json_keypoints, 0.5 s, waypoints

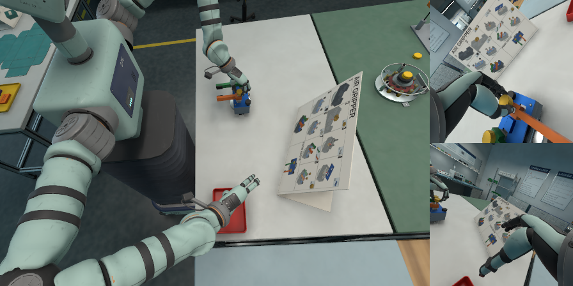R 387 -307 1086, 14 50 -85, 88 32 34, 81, tips 13 -10 103, 18 89 104, 3 90 105. L 428 113 1001, 1 0 -100, -88 47 -1, 19, tips 12 -20 104, 17 -51 106, 3 -52 105. Base. Camera 381 -484 1714, -8 46 -88, 99 -4 -12
{"right": {"points": [369.7, -367.6, 1188.3, 342.5, -323.3, 1069.0, 431.3, -290.7, 1103.3], "thumb": [12.6, -10.3, 103.3], "index": [17.8, 89.0, 104.3], "middle": [3.4, 89.6, 105.3]}, "left": {"points": [427.0, 113.2, 1120.6, 410.6, 122.4, 1000.5, 444.9, 104.0, 1000.8], "thumb": [12.0, -19.9, 104.5], "index": [17.4, -51.1, 106.1], "middle": [3.2, -51.8, 105.4]}, "base": [0.0, 0.0, 0.000]}

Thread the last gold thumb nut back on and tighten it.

{"right": {"points": [370.2, -368.1, 1188.1, 343.0, -323.9, 1068.8, 431.8, -291.3, 1103.0]}, "left": {"points": [421.4, 123.2, 1118.2, 410.8, 129.1, 998.2, 432.8, 118.3, 998.2], "thumb": [13.4, -32.3, 101.6], "index": [17.2, -42.0, 103.0], "middle": [3.5, -48.1, 104.1]}, "base": [-0.1, 0.0, 0.000]}
